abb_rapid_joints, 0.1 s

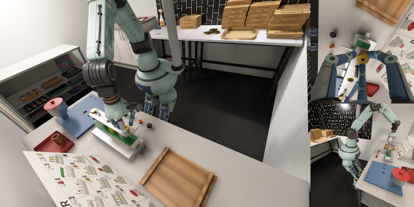R joints -34 31 88 -6 55 41, 447 301 968, 0 0 -100, 100 -8 0, 34, tips 0 -25 146, 21 13 147, -22 13 147. Torso joints 270. Base. Camera 616 687 1397, -52 -56 -65, -62 77 -17
MoveAbsJ [-33.6,30.6,87.9,-5.8,54.9,41.5], vmax, fine, tool0;
g_MoveTo 33.8;
Set_thumb [0.0,-24.6,146.5];
Set_index [21.4,12.8,146.9];
Set_middle [-21.6,12.9,146.9];
Set_torso [270.1];
Set_base [0.0,0.0,0.0];

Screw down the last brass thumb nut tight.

MoveAbsJ [-33.7,29.5,87.1,-5.7,56.8,34.9], vmax, fine, tool0;
g_MoveTo 22.8;
Set_thumb [0.0,-19.6,146.5];
Set_index [17.4,9.8,146.4];
Set_middle [-17.6,9.9,146.4];
Set_base [0.0,0.1,0.0];
